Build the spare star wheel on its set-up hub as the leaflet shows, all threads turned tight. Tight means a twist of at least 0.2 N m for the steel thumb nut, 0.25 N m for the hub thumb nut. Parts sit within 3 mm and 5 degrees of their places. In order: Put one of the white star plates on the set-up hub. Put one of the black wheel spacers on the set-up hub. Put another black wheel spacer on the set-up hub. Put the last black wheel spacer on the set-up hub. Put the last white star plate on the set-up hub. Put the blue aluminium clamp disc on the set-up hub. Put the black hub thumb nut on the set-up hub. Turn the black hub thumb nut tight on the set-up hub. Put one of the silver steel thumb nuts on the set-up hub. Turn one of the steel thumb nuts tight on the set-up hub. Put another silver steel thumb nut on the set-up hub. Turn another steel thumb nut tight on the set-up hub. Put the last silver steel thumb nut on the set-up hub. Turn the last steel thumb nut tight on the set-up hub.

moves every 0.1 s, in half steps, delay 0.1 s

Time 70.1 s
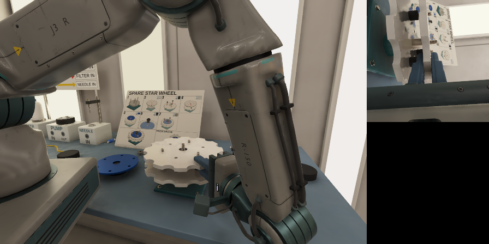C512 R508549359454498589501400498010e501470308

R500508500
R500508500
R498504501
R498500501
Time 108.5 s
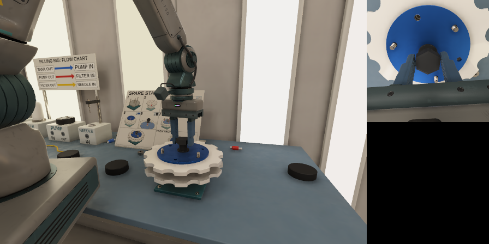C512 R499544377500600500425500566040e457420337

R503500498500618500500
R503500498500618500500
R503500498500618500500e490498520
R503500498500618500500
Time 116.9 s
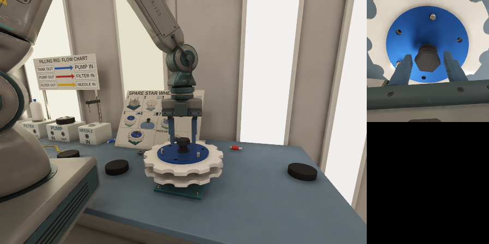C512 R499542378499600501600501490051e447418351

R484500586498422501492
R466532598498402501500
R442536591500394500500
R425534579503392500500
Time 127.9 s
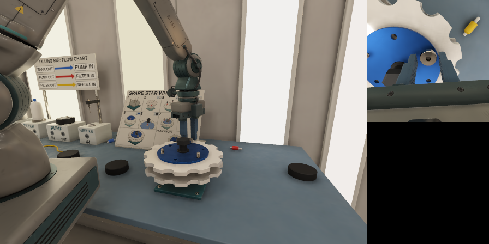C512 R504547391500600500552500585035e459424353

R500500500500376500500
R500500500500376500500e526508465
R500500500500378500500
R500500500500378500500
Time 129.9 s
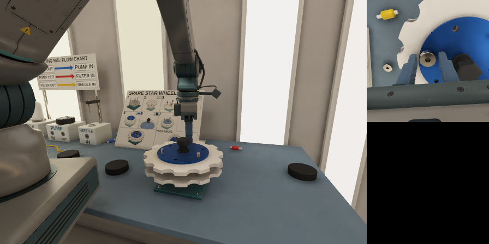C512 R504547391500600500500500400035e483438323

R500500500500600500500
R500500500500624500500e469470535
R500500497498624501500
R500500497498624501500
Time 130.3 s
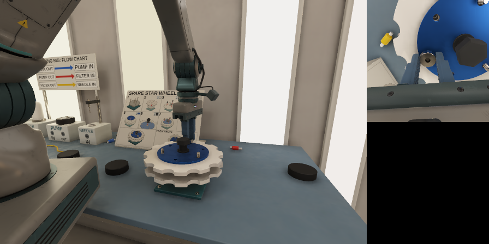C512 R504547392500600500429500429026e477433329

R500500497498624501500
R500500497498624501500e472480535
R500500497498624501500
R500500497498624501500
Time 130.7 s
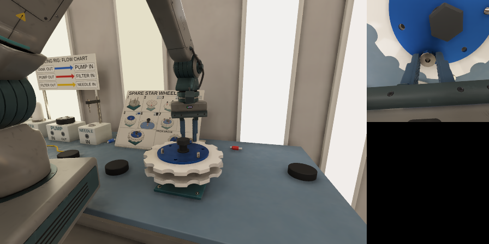C512 R504548392500600501401500511026e471428337

R500500497498624501500
R500500497498624501500e478490530
R500500497498624501500
R500500497498624501500
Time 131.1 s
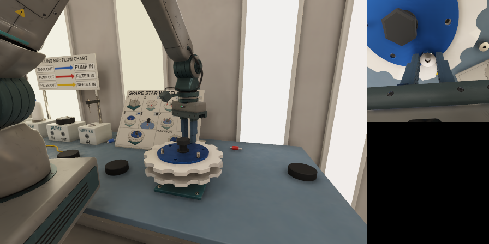C512 R504548392500600500447500585026e465426345

R500500497500624500500
R500500497500624500500e478494527
R500500497500624500500
R502498496500624500500
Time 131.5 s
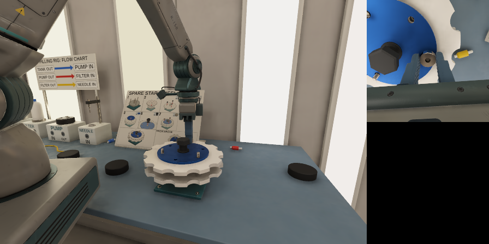C512 R504548392500600500523500597026e462425350

R502498496500624500500
R502498496500624500500e481498525
R502498496499624498500
R502498496499624498500
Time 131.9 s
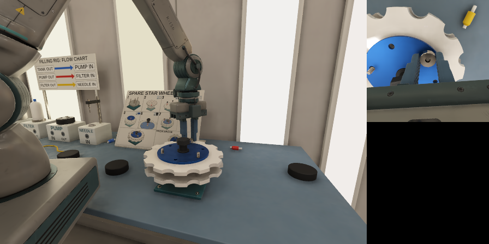C512 R504548392500600500590500543026e457424356

R502498496499624498500
R502498496499624498500e481502525
R502498496499606498510
R503498498499524498509
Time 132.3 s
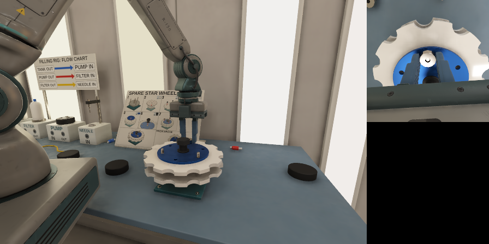C512 R503548392500600500590500457026e453424362

R503498498499434498500
R502500499500386500500
R499500498498376501500
R498500501498376501500
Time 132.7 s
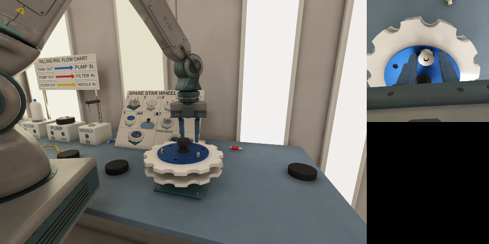C512 R504548391500600500600500500035e454424360

R498500501500376500500e525500467
R500502500500376500500
R502500499500376500500
R498500501500376500500
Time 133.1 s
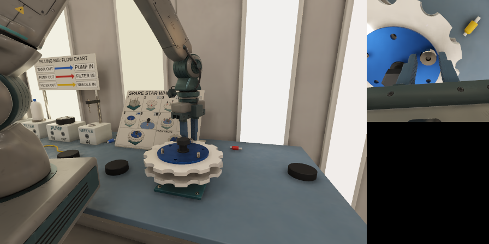C512 R504548391501600500552500585035e460424353

R498500501500376500500
R500500500498378501500e525508467
R500500500498378501500
R500500500500376500500
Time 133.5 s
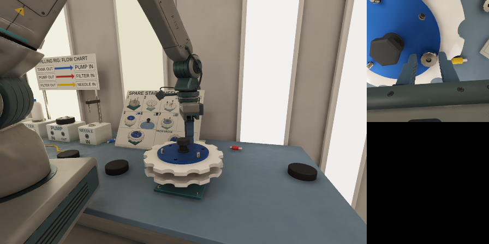C512 R504548391500600500466500594035e464426346

R498500501501376502500
R498500501500376500500e528512465
R500500500500376500500
R500500500500378500500
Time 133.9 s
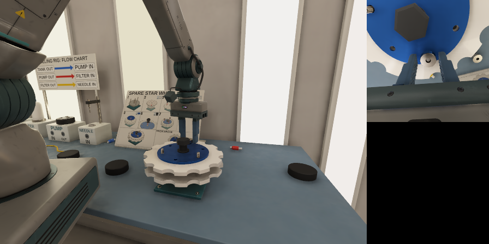C512 R504548392500600500409500542035e468427341

R498500501500378500500
R498500501500376500500e530520461
R499502498500376500500
R500500500502378499500
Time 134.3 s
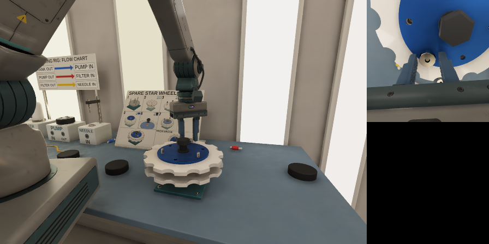C512 R504548391500600500416500446035e476432331

R498500501502376499500
R498500501500376500500e535532460
R500500500500386500500
R502500499500428500500
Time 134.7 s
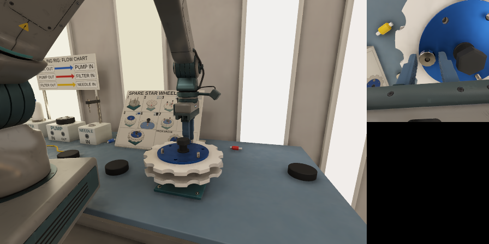C512 R504548391500600500488500401035e482438324

R498500501500472500500
R498500501
hold
hold
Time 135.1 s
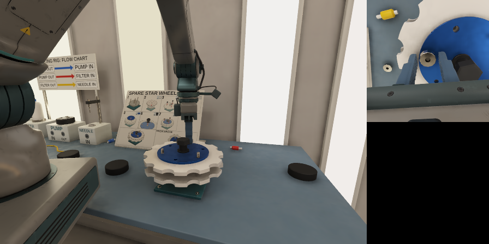C512 R504548391500600500500500400035e483439323

R500500500500500500500
R500500500500526500465
R500500500500574500500
R499500498500610500500e474472531
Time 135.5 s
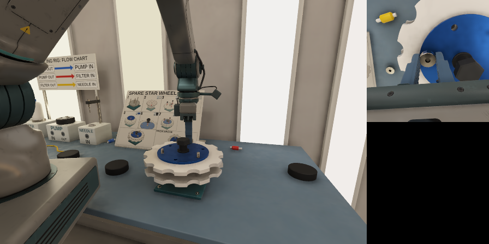C512 R504548392500600500477500403024e481436325

R499500498500622500500
R499500498498624501500
R499500498498624501500
R500500497498624501500e472480535
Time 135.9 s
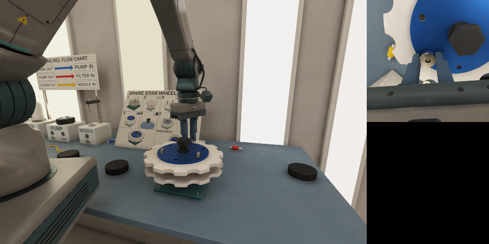C512 R504548392500600500410501457024e475431333

R500500497498624501500
R500500497498624501500
R500500497498624501500
R500500497498624501500e476490531
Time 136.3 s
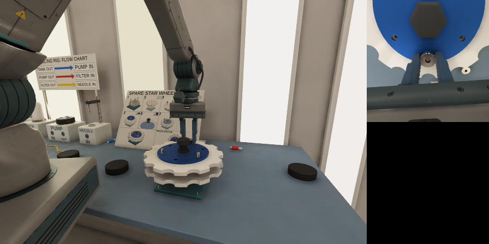C512 R504548392501600500410500544024e468427341

R500500497498624501500
R500498497498624501500
R500498497500624500500
R500498497500624500500e480494526
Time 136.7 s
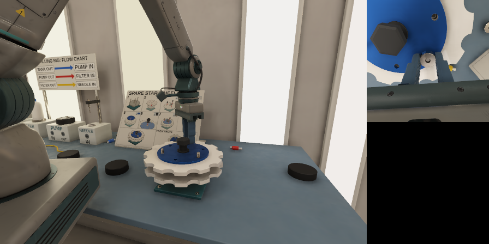C512 R504548392500600500478500598024e463425348

R502498496500624500500
R502498496500624500500
R502498496500624500500
R502498496500624500500
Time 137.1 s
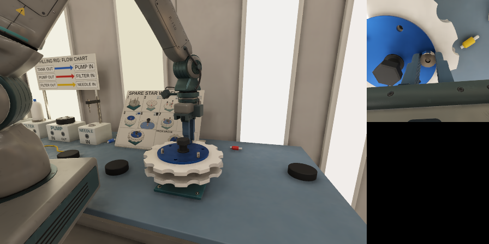C512 R504548392500600500554500584024e460425352

R502498496500624500500e481498525
R502498496500624500500
R502498496499624498500
R503498495499624498500
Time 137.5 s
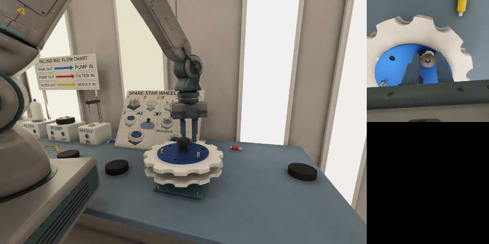C512 R503548392500600500600500499024e455424360

R503498495499624498500e481502525
R503498495499570498511
R503498495499474498500
R502498496499402498500
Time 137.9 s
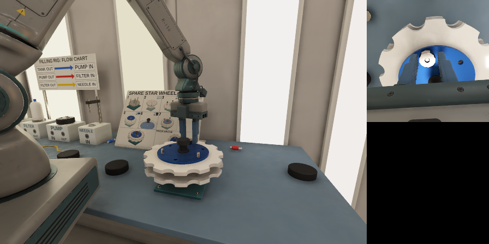C512 R504548392500600500587500450035e453425363

R498500501498378501500
R498500501498376501500
R500502500500376500500
R498500501500376500500e525500467
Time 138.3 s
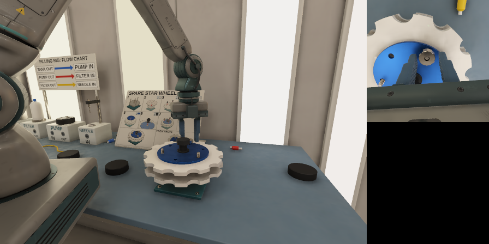C512 R504548391500600500590500544035e457424357

R498500501500376500500
R501500502500376500500
R500500500498378501500
R498500501498378501500
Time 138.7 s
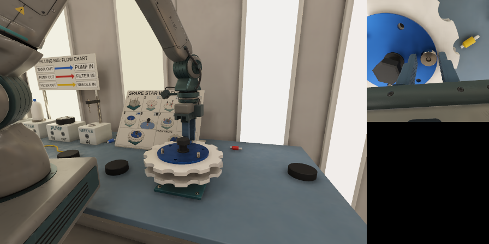C512 R504548391501600500532500595035e460424352

R498500501501376502500e526508465
R500500500501376502500
R502500499500376500500
R498500501500376500500
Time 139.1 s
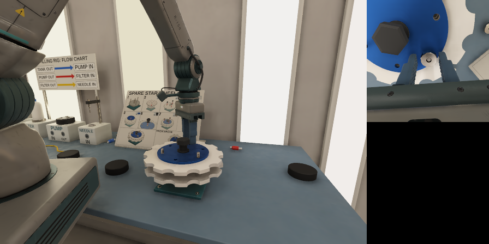C512 R504548391500600500446500584035e465426345

R498502501500378500500e527512463
R500500500500378500500
R499500498500376500500
R498500501500376500500e529518462
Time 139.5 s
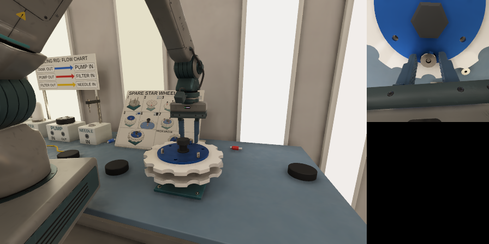C512 R504548391500600500401500510035e471428338

R498500501502376499500
R500500500502378499500
R499500498500378500500e533526461
R498500501500376500500
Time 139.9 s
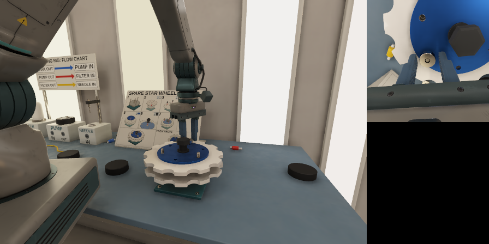C512 R504548391500600500438500421035e478434328

R500500500500376500500
R500500500500404500500
R500500500500452500500
hold
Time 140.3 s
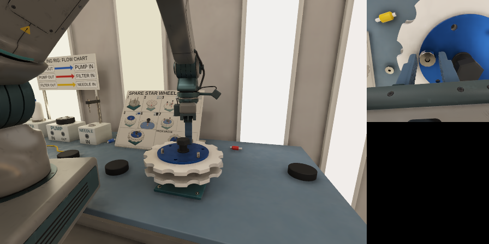C512 R504548391500600500500500400035e483438323

hold
R500500500500546500465e490490510
R500500500500592500500
R500500500500614500500
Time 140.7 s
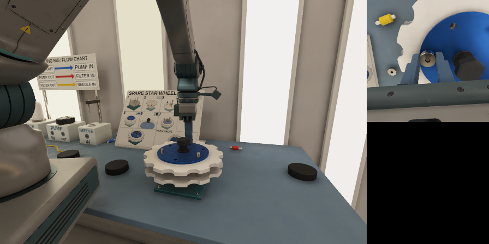C512 R504548392500600500469500405026e481436325

R499500498500616500500e470474534
R500500497498614501500
R500500497498614501500
R500500497498614501500
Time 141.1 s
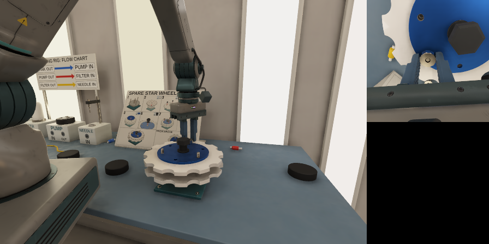C512 R504548392500600501414501449026e476432331

R500500497498616501500
R500500497498616501500e478486533
R500500497498614501500
R500500497498614501500
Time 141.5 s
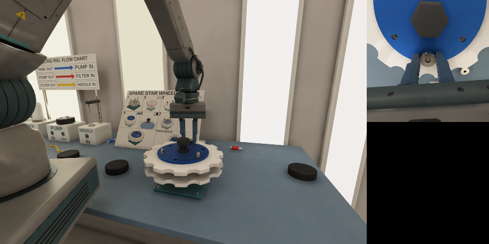C512 R504548392501600501405500530026e470428338

R500500497498614501500
R500500497498614501500e481492528
R500500497498614501500
R500500497500614500500
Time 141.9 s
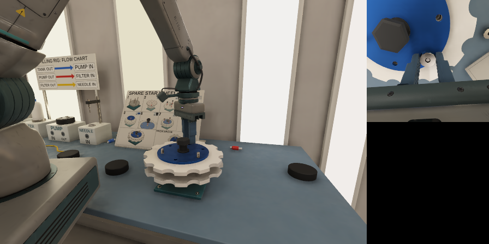C512 R504548392500600500467500594026e465426346

R500500497500614500500
R500500497500616500500
R500500497500616500500e483498524
R502500496500614500500
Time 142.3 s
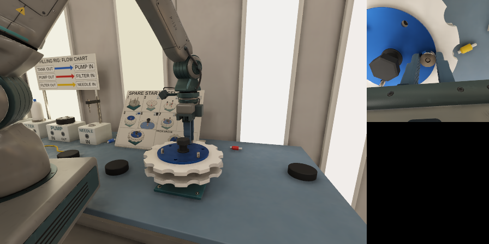C512 R504548392500600500548500588026e460425352

R502500496500614500500
R502500496500614500500
R502500496499614498500
R502500496499614498500e481500525
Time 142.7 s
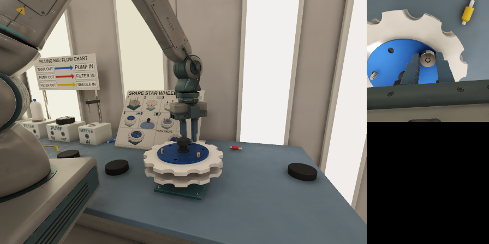C512 R504548392500600500597500525026e456424358

R502500499500616500500
R501500502500472500500
hold
R502500499
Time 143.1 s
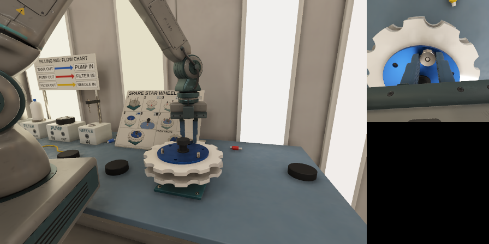C512 R504548392500600500600500509027e455424360

hold
hold
R502500499500524500500
R502500499500552500500
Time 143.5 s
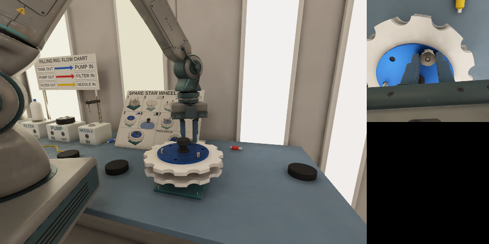C512 R504548391499600500599501510026e456424359

R501500502500562497500
R501500502500556497500
R503498500500534500500
hold
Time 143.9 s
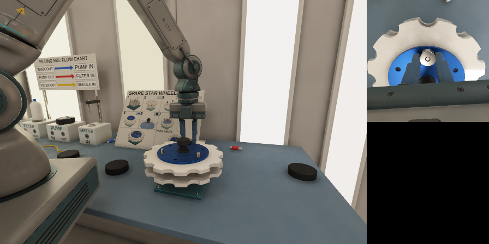C512 R503548391500600500597500476024e453425362

hold
R500500500500500500500
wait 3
R500500500500500500513
hold
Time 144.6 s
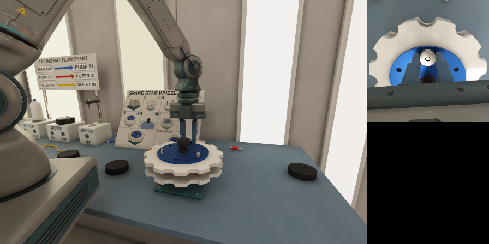C512 R503548391499600500597501476027e453425362

R500498500500502500500
R500464500502506499500
R501422502502502499500
R494420518502472499500
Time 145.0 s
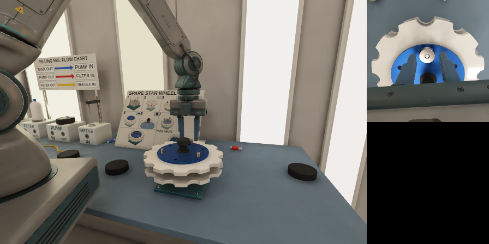C512 R504541391500600501597500474037e449421359

R484452535499434498506
R480484549497408500500
R475496553498396501500
R475504553498392501500
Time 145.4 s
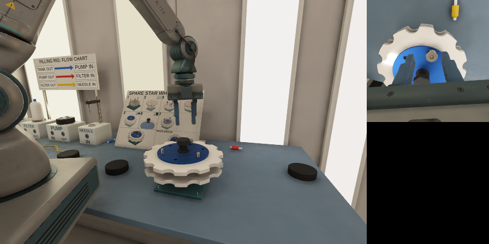C512 R500534399500600500597500523043e447420357

R475510553500390500500e519510505
R475524555500390500500e526514510
R475536558500392500500e530522519
R473552559500392500500e536530530
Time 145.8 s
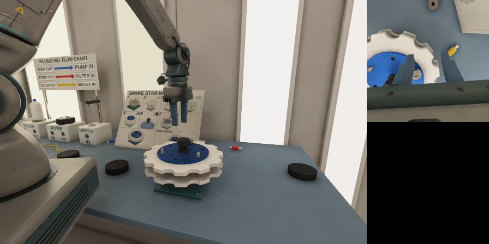C512 R495537410501600500552500586043e450422359

R473564559500390500500e543536535
R475570555500390500500e547542537
R475572553500392500500e547548537
R479574542500416500500
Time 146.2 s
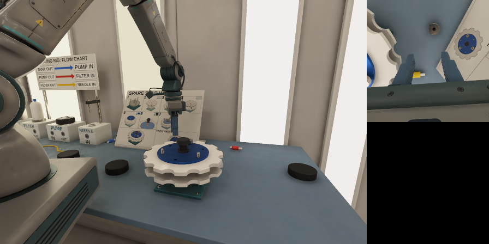C512 R489551422501600500475500597043e459429366

R487574528500448500500
R493554513500474500500
hold
hold
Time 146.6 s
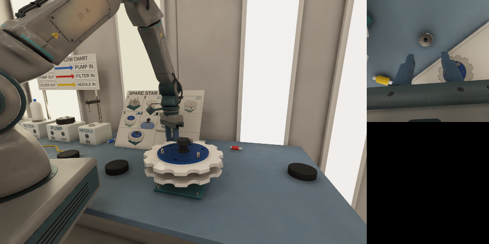C512 R487564427501600500443500582043e466439374

hold
R500500500
hold
hold
R492510493
